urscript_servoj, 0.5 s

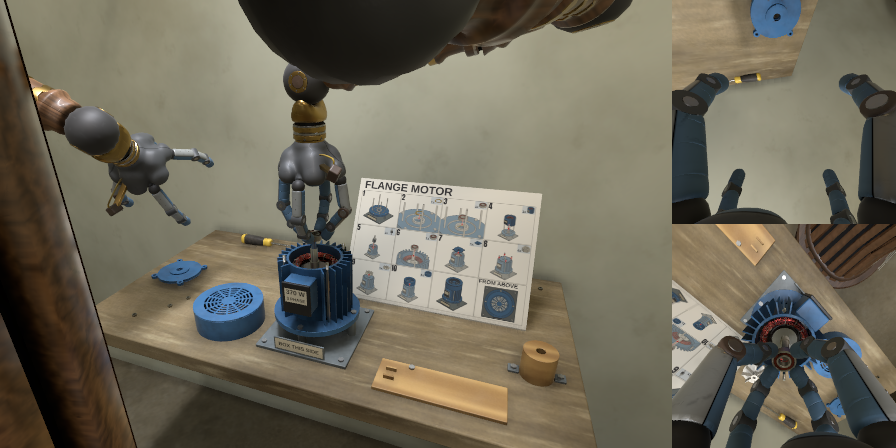R joints 24 94 -105 117 87 -74 1, 536 11 240, 0 0 -100, -2 100 0, 30, tips 0 -25 179, 25 0 178, 0 25 178, -25 0 178. L joints 75 101 -128 146 5 -76 54, 580 412 288, 77 27 -57, -54 75 -38, 190, tips 0 105 179, 105 0 179, 1 -104 179, -105 0 179. Torso joints 417. Base. Camera -138 -316 569, 85 35 -39, 37 -93 -2
servoj([0.4249, 1.6479, -1.8402, 2.0337, 1.5165, -1.2945, 0.0202]) # right
rq_move(216) # right
set_thumb([0.000, -0.025, 0.179]) # right
set_index([0.025, 0.000, 0.178]) # right
set_middle([0.000, 0.025, 0.178]) # right
set_ring([-0.025, 0.000, 0.178]) # right
servoj([1.3091, 1.7561, -2.2330, 2.5424, 0.0922, -1.3279, 0.9456]) # left
rq_move(7) # left
set_thumb([0.000, 0.105, 0.179]) # left
set_index([0.105, 0.000, 0.179]) # left
set_middle([0.001, -0.104, 0.179]) # left
set_ring([-0.105, 0.000, 0.179]) # left
set_torso([0.417])
set_base([0.000, 0.000, 0.0000])

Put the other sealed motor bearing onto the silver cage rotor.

servoj([0.4214, 1.6298, -1.8573, 2.0269, 1.4926, -1.2862, 0.0228]) # right
rq_move(235) # right
set_thumb([0.000, -0.020, 0.176]) # right
set_index([0.017, 0.001, 0.174]) # right
set_middle([0.000, 0.017, 0.175]) # right
set_ring([-0.018, 0.000, 0.175]) # right
rq_move(8) # left
set_ring([-0.106, 0.000, 0.179]) # left
